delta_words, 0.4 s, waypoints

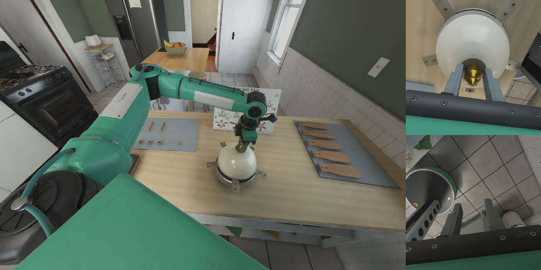R 580 378 -199, 0 100 0, 86 0 -52, 38. L 170 455 384, 0 100 0, -1 0 -100, 34. Base. Head 30 45. Camera 678, 0 71 71, 100 0 0

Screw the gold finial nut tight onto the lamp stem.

R right 0 tipaway 0 L left 1 away 1 ccw 31 B500500500
